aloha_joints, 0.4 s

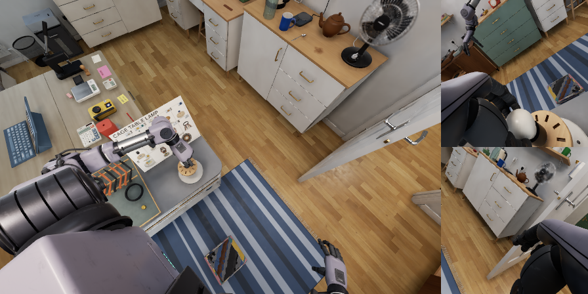R joints -20 30 97 59 -31 -36, 388 -375 158, 21 12 -97, 91 34 23, 96, tips 15 -12 123, 26 106 124, 5 106 125, -16 106 122, -40 102 103. L joints -23 46 113 78 -76 -82, 264 348 219, 1 1 -100, 3 100 1, 39, tips 17 -20 124, 23 -76 126, 5 -72 125, -12 -43 55, -28 -41 51. Torso joints 639. Base. Head 44 67. Camera 202 40 1008, 28 27 -92, 69 -72 0
[-0.405, 0.795, 1.975, 1.357, -1.329, -1.437, 0.41, 0.017, -0.020, 0.124, 0.023, -0.076, 0.126, 0.005, -0.072, 0.125, -0.012, -0.043, 0.055, -0.028, -0.041, 0.051, -0.347, 0.530, 1.692, 1.034, -0.535, -0.628, 1.00, 0.015, -0.012, 0.123, 0.026, 0.106, 0.124, 0.005, 0.106, 0.125, -0.016, 0.106, 0.122, -0.040, 0.102, 0.103, 0.639, 0.000, 0.000, 0.000, 0.768, 1.172]

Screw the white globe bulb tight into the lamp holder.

[-0.407, 0.795, 1.974, 1.358, -1.329, -1.439, 0.61, 0.016, -0.009, 0.124, 0.024, -0.086, 0.126, 0.005, -0.086, 0.125, -0.012, -0.040, 0.061, -0.028, -0.040, 0.055, -0.347, 0.530, 1.692, 1.034, -0.535, -0.628, 1.00, 0.015, -0.012, 0.123, 0.026, 0.105, 0.124, 0.005, 0.106, 0.125, -0.016, 0.106, 0.122, -0.040, 0.102, 0.103, 0.639, 0.000, 0.000, 0.000, 0.768, 1.172]
